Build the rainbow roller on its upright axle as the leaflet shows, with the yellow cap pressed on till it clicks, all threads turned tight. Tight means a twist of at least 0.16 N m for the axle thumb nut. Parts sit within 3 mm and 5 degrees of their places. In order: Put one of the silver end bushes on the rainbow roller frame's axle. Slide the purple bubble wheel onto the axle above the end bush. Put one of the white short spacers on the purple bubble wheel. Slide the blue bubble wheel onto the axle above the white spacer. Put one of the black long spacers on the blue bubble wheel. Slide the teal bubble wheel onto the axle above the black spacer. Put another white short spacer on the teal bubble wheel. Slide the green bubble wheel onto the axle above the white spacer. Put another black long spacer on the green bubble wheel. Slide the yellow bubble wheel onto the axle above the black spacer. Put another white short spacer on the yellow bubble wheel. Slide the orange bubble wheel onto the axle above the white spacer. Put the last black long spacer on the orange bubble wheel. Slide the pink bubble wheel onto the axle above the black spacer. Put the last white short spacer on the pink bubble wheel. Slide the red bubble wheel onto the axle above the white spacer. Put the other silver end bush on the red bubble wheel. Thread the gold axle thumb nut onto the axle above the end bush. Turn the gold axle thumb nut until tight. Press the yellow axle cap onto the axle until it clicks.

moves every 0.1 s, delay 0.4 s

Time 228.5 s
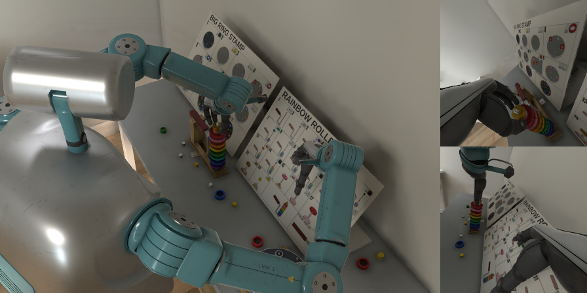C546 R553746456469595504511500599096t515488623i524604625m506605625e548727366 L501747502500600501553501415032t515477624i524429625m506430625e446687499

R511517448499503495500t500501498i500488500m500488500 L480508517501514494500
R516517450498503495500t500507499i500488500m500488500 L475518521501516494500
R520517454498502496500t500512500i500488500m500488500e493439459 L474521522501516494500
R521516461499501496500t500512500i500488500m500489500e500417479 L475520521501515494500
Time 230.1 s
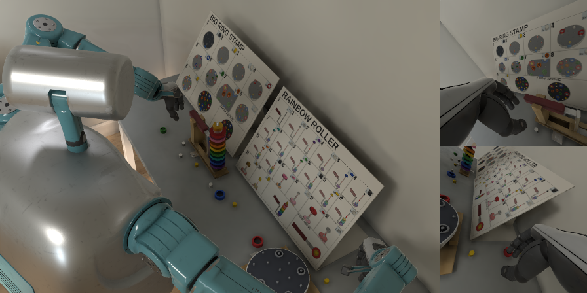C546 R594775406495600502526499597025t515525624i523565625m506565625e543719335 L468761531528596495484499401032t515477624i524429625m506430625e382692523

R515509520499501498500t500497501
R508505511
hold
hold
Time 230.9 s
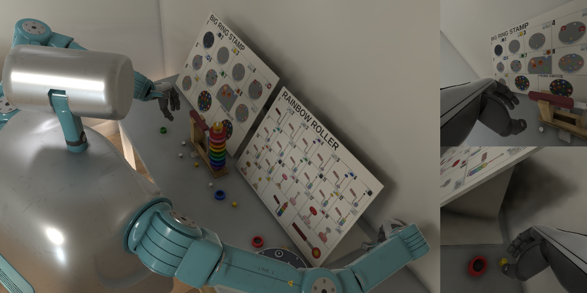C546 R611786425500600500528500596024t515527624i523566625m506566625e547728364 L466763533530595494480500402032t515477624i524429625m506430625e379693523

hold
hold
R501500499
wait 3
R500505500
R500510500
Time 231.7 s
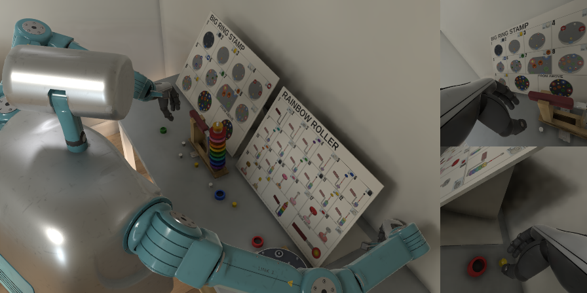C546 R611786425500600500528500596024t515527624i523566625m506566625e547728364 L466763533530595494480500402032t515477624i524429625m506430625e379693523

R500511500
R500509499t500503500i500498500m500498500
R500508500t500506500i500496500m500496500
R500507500
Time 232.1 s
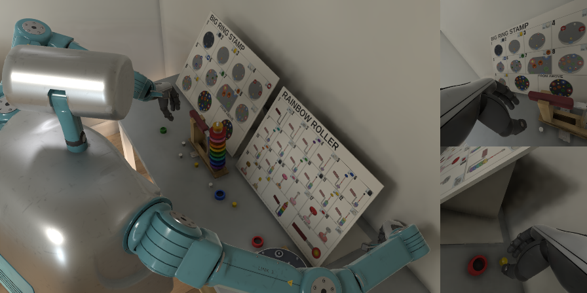C546 R611788425500600500528500596024t515527624i523566625m506566625e547728365 L466763533530595494480500402032t515477624i524429625m506430625e379693523

R500504500t500505500i500496500m500496500
Rt500504500i500496500m500496500
Rt500504500i500496500m500496500
Rt500502500i500498500m500496500
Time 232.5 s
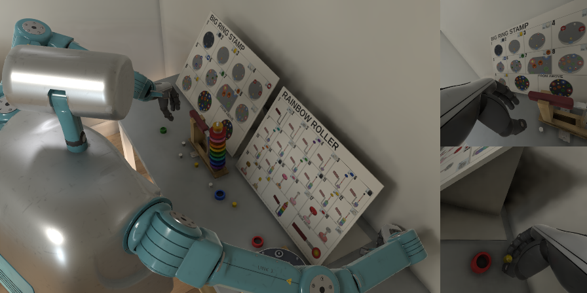C546 R611792425500600500528500596016t515531624i523563625m506563625e547729367 L466763533530595494480500402032t515477624i524429625m506430625e379693523

Rt500499500i500501500m500498500
Rt501507498i500497499m500498499
R500499500t501515495i499494498m500496498
R500495500
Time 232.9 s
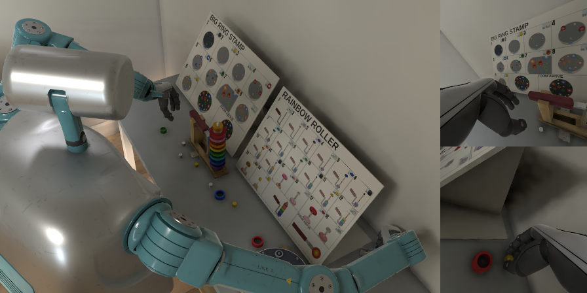C546 R611792425500600500528500596011t515534625i524560625m506559625e546730367 L466763533530595494480500402032t515477624i524429625m506430625e379693523

R500490500i499493498m500495498
R499487499t501511497
R497487496t501511496m500494497
R491485488t501512496
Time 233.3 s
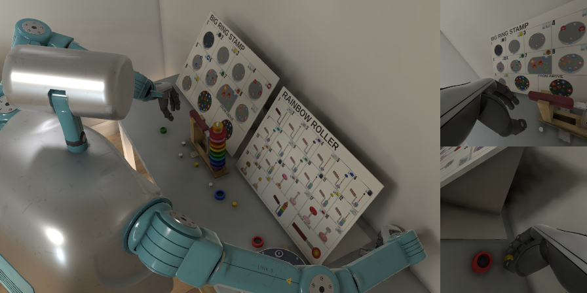C546 R611791425500600500528500596008t515536624i524560625m506559625e547729366 L466763533530595494480500402032t515477624i524429625m506430625e379693523

R485482480
R480480473t501513495i498492497m499494497e496488451
R477479471t502515495i498491497m499493497e495480449
R476478471t502516494m499492497
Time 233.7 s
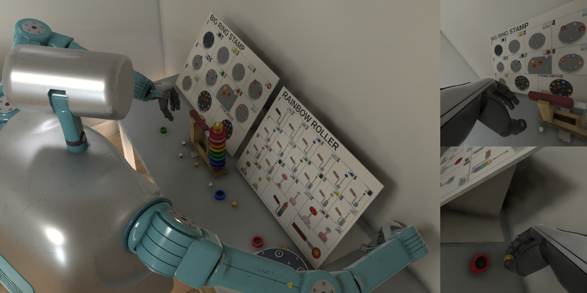C546 R609785423500600500528500596008t515536624i524559625m507558625e547728359 L466763533530595493480500402032t515477624i524429625m506430625e379693523

R476475474
R473471483500499501500
R471467494500497501500
R471465508500495501500
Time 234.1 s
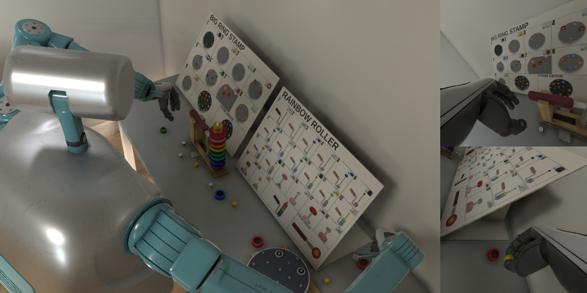C546 R600776411501600500528500596007t515537624i524559625m506558625e544720338 L467763533530595493480500402032t515477624i524429625m506430625e379693523

R472463520501495501500
R473463527501495500500
R473465529500494500500
R472467530500494501500
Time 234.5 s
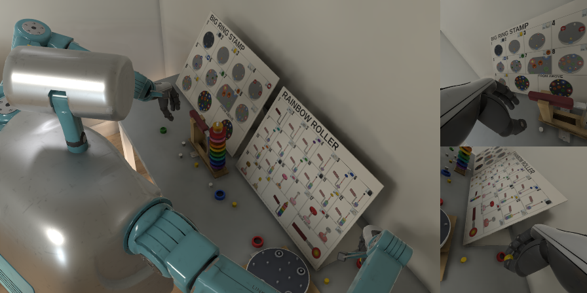C546 R587762408500600500524500597007t515537624i524559625m506558625e542705327 L466763533530595494480500402032t515477624i524429625m506430625e379693523

R471470532500494501500
R469474534500494500500
R467478536500494500500
R466483537500494500500i498490496m500493496
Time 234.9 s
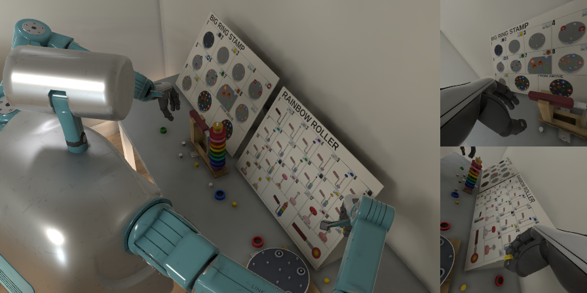C546 R575747420500600500516500599007t515537624i524559625m506558625e544708332 L466763533530595494480500402032t515477624i524429625m506430625e379693523

R465487538500494500500
R464492538501494501500
R464496539501494501500
R464499539500494500500
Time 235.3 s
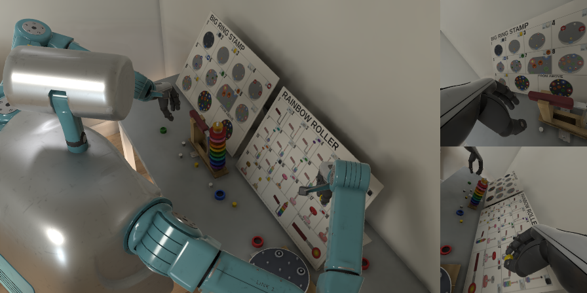C546 R561737436500600500507500600007t515537624i524559625m506558625e549716347 L466763533530595494480500402032t515477624i524429625m506430625e379693523

R464501539500494500500
R464502539501495500500
R464502539501495500500
R464501539500494500500
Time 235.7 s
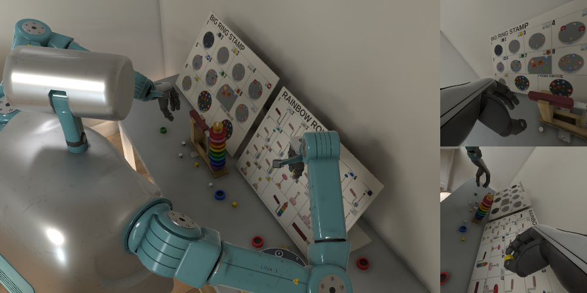C546 R548735451500600500499500600007t515537624i525559625m506558624e551720361 L466763533530595494480500402032t515477624i524429625m506430625e379693523

R464501539500494500500
R464502539501495500500
R464502539501495500500
R464502539501494500500
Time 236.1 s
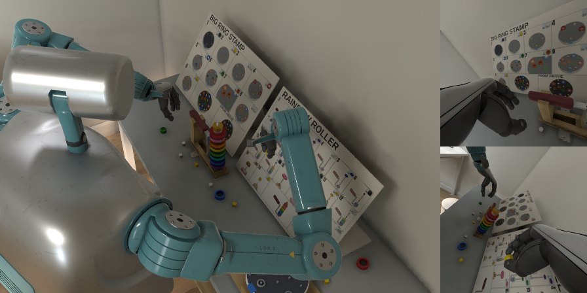C546 R533736468500600500491500600007t515537624i525559625m506558624e549723381 L466763533530595494480500402032t515477624i524429625m506430625e379693523

R464502538501494500500
R467504534501496500500
R472506530501497500500
R480506521
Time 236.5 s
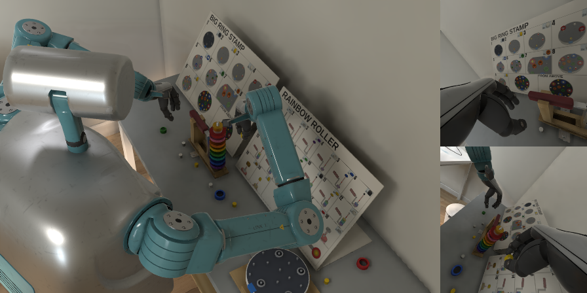C546 R517736485500600500483500598007t515537624i525559625m506558624e543723400 L466763533530595494480500402032t515477624i524429625m506430625e379693523

R488504513500499500500
R495502506 L500500500
hold
R500500500501500500500
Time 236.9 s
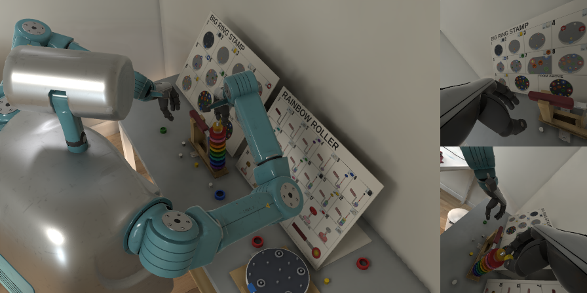C546 R504738500500600500477500597007t515537624i525559625m506558624e534722415 L466763533530595494480500402032t515477624i524429625m506430625e379693523

hold
hold
hold
hold
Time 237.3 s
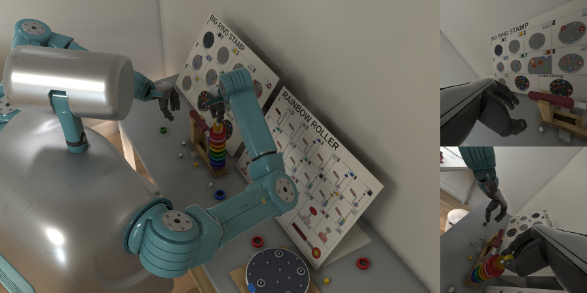C546 R502739502500600500476500597007t515537624i525559625m506558624e531721418 L466763533530595494480500402032t515477624i524429625m506430625e379693523

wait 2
R500502499
R500503498
R500505498
R500506499t502515495i497490496
R500507500
R500507500
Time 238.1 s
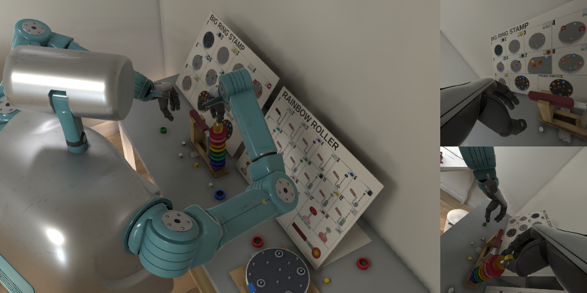C546 R502739502500600501476499597007t515537624i525559625m506558624e531722418 L466763533530595494480500402032t515477624i524429625m506430625e379693523

R500507500
R500505500
R500503499
R500504499
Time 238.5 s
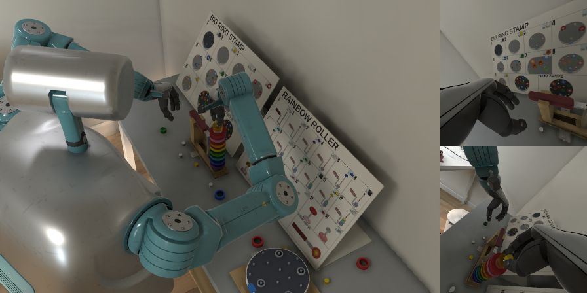C546 R502742502500600501476499597007t515536624i524558625m506557624e531723417 L466763533530595494480500402032t515477624i524429625m506430625e379693523

R501505500499500500500
R501506500
hold
hold
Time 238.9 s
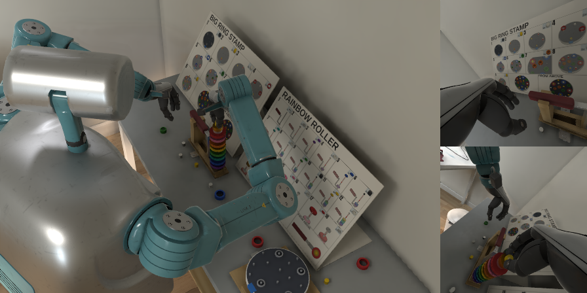C546 R501743502500600501476499597007t515536624i524558625m506557624e531724416 L466763533530595494480500402032t515477624i524429625m506430625e379693523

R500502499
R500499499
R500498499
R500497499
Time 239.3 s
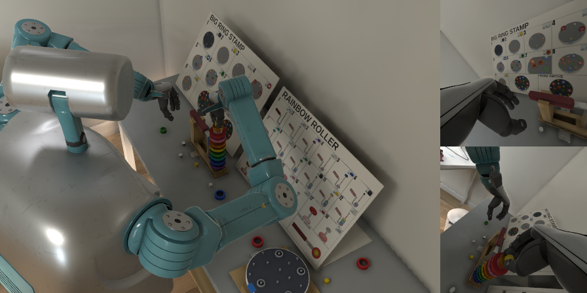C546 R502744502500600501476499597007t515536624i524558625m506557624e531724416 L466763533530595494480500402032t515477624i524429625m506430625e379693523

hold
R500497500
hold
hold
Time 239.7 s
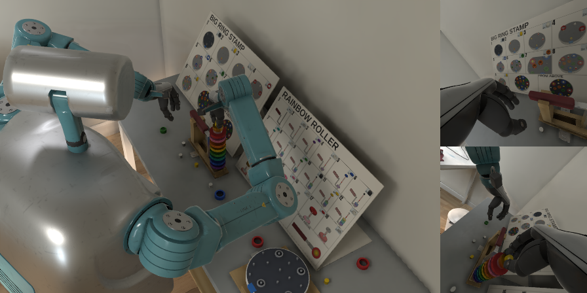C546 R502743502500600500476500597007t515536624i524558625m506558624e531724416 L466763533530595493480500402032t515477624i524429625m506430625e379693523

R500498500
Rt501513496i498493498m500495498
R500499500t500504499i499498500m500498500
R500500500t500499500i500501500m500501500
Rt500498500
R500498499t500498500i500501499m500502499
R500491499t500498500i500502500m500502500
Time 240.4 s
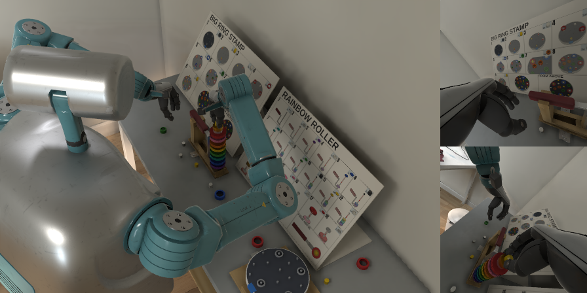C546 R502743502500600500476500597008t515536624i523559625m506558624e531724417 L466763533530595494480500402032t515477624i524429625m506430625e379693523

R501482498t500494500i500505500m500506500
R502475493t500488500i500512500m500512500
R505471486t500487500i500512500m500513500
R510477473m500509501
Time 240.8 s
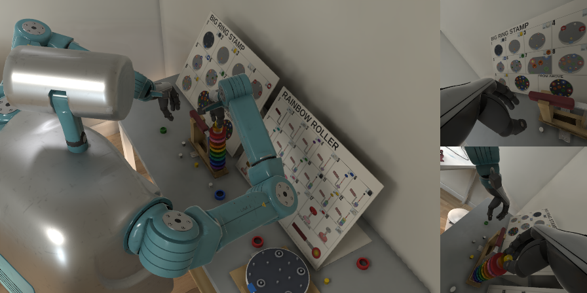C546 R502741502500600500476500597013t515533624i524561625m506560624e531723417 L466763533530595494480500402032t515477624i524429625m506430625e379693523

R513484461
R515489455
R515490456e521500468
R513492461
